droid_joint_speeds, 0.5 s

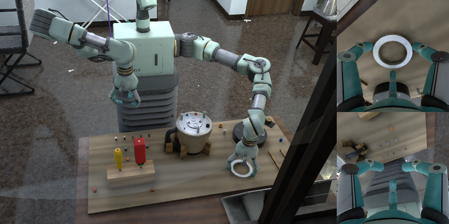R joints 137 27 -115 126 -78 80 20, 344 -98 276, 0 0 -100, -76 -65 0, 44, tips 0 -30 133, 26 15 132, -26 15 133. L joints 93 49 -113 79 -108 83 -83, 550 373 38, 0 0 -100, 3 -100 0, 98, tips 0 56 147, 50 -29 147, -50 -29 147. Torso joints 303. Base. Camera 1312 -103 1046, -75 14 -65, 16 99 3

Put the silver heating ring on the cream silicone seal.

[0.00, 0.00, 0.00, 0.00, 0.00, 0.00, 0.00, 0.69, 0.000, 0.000, 0.000, 0.000, 0.000, 0.000, 0.000, 0.000, 0.000, -0.02, 0.00, 0.00, -0.01, 0.00, -0.02, 0.00, 0.45, 0.000, -0.003, 0.000, -0.019, 0.011, -0.001, 0.020, 0.010, -0.001, 0.000, 0.000, 0.000, 0.000]
